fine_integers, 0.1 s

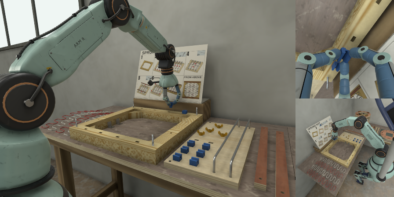R 627 -29 89, 18 0 -98, 98 -1 18, 19, tips 0 -16 145, 16 9 145, -15 8 146. Base. Camera -200 -458 283, 81 56 -18, 56 -83 -4
62691,-2884,8920,21337,21196,1953,1861,0,-1619,14520,1622,855,14537,-1534,820,14577,0,0,0

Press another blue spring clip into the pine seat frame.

64654,-882,7950,21246,21119,2052,373,0,-530,13988,-62,52,13644,205,-82,13583,16,-1,1
